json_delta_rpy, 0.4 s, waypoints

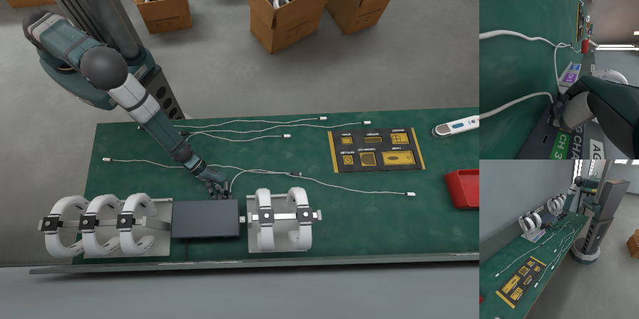R 138 629 36, 56 44 -70, -62 78 0, 11, tips 16 29 125, 15 66 126, 6 43 71. Base. Camera 230 823 989, -26 -21 -94, -56 83 -3

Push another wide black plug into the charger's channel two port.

{"arm": {"position": {"x": -11.6, "y": -5.6, "z": -3.5}, "rotation": {"roll": 0.0, "pitch": -0.1, "yaw": 1.2}, "thumb": {"thumb_x": 0.5, "thumb_y": -0.8, "thumb_z": 0.0}, "index": {"index_x": 0.2, "index_y": -0.8, "index_z": 0.5}, "middle": {"middle_x": -0.1, "middle_y": 0.2, "middle_z": 1.0}}}
